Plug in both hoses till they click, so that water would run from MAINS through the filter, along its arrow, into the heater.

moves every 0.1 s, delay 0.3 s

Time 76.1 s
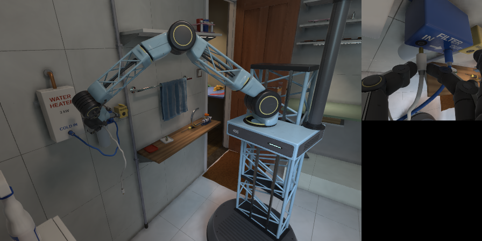C521 R388591480477562575558447562012t500481675i530595676m500516677r470598675e499492463

hold
R498499502
R496500504
R496500504
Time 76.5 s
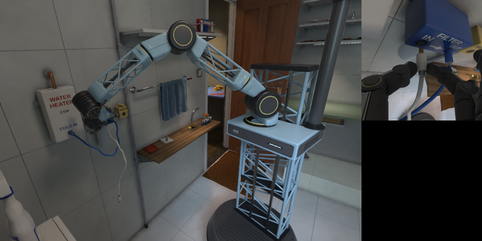C521 R388591480477562575558447562012t500481675i530595676m500516677r470598675e499492463

R496500504
R496499504
R495500504
R494500504
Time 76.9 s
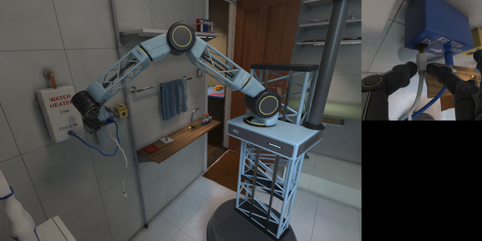C521 R387591481477562575558447562012t500481675i530595676m500516677r470598675e498492464

R494499505
R494500507
R495500508
R494499509500500500500
